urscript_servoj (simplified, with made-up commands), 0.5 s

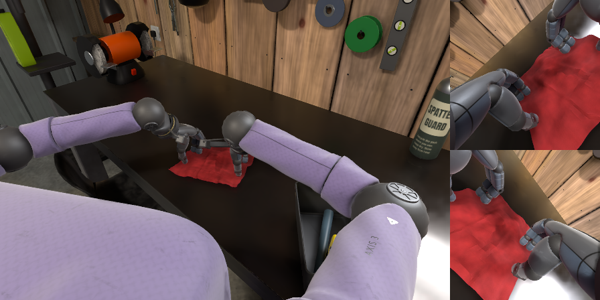R joints 84 31 -79 95 45 -76 63, 610 -126 916, 1 1 -100, 100 4 1, 38, tips 16 12 105, 26 66 107, 7 66 107. L joints 85 15 -79 79 48 -69 50, 630 20 915, 1 0 -100, -96 29 -1, 38, tips 16 -12 105, 26 -65 106, 7 -65 106. Torso joints 289. Camera 59 -247 1382, 77 22 -59, 25 -97 -4
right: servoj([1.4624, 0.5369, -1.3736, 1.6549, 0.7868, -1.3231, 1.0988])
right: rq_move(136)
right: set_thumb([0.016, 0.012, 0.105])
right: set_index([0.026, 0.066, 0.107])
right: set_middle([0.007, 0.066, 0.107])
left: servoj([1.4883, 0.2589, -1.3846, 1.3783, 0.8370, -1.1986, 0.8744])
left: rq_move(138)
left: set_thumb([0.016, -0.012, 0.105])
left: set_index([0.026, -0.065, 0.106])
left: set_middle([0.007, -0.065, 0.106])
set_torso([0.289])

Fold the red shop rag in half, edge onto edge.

right: servoj([1.4557, 0.5378, -1.3786, 1.6547, 0.7779, -1.3174, 1.1030])
right: rq_move(185)
right: set_thumb([0.016, 0.018, 0.105])
right: set_index([0.026, 0.056, 0.106])
right: set_middle([0.007, 0.056, 0.106])
left: servoj([1.4814, 0.2598, -1.3889, 1.3785, 0.8288, -1.1917, 0.8793])
left: rq_move(184)
left: set_thumb([0.016, -0.018, 0.105])
left: set_index([0.026, -0.056, 0.106])
left: set_middle([0.007, -0.056, 0.106])
